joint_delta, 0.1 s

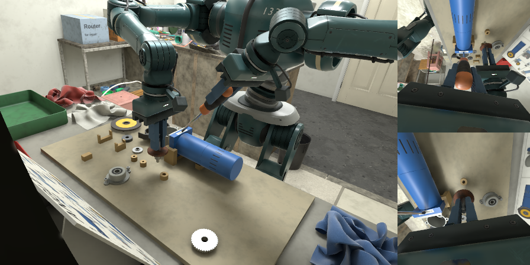R joints 92 12 -100 82 -87 81 -21, 482 -6 99, 0 0 -100, 100 1 0, 11. L joints 102 57 -97 121 -64 55 134, 385 88 219, 1 -62 -78, 97 -19 16, 29. Torso joints 422. Base. Camera 875 405 438, -71 -52 -47, -62 78 7

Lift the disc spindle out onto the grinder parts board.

R491463501459499499495489 L510498509495512517497471 B500500500
